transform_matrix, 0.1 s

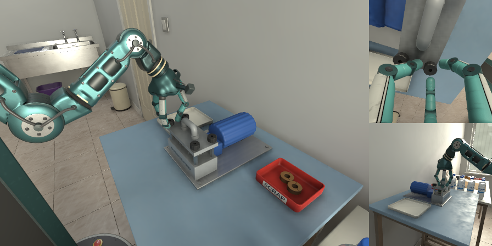R 352 351 135, 0 0 -100, -77 -64 0, 36, tips 0 -26 153, 23 13 152, -23 13 152. Base. Camera 590 -107 435, -32 79 -52, 94 34 -6
matrix: 0.641 -0.768 0.001 0.352 -0.768 -0.641 -0.001 0.351 0.002 0.000 -1.000 0.135; gripper: 0.036; thumb: 0.000 -0.026 0.153; index: 0.023 0.013 0.152; middle: -0.023 0.013 0.152
base: 0.000 0.000 0.000

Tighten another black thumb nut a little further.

matrix: 0.640 -0.768 0.001 0.352 -0.768 -0.640 -0.001 0.351 0.002 0.000 -1.000 0.135; gripper: 0.027; thumb: 0.000 -0.021 0.153; index: 0.019 0.012 0.152; middle: -0.019 0.011 0.152
